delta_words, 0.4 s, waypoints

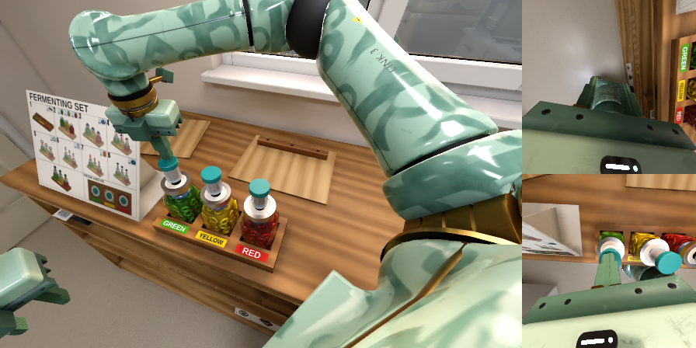R -209 287 352, 1 99 14, 100 0 -8, 0. L -321 349 70, -12 98 12, 71 0 71, 40. Base. Head -40 45. Camera 518, 0 71 71, 100 0 0

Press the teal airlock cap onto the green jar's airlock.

R right 19 up 25 near 14 tipaway 0 open 54 L left 1 B500500500 E501500
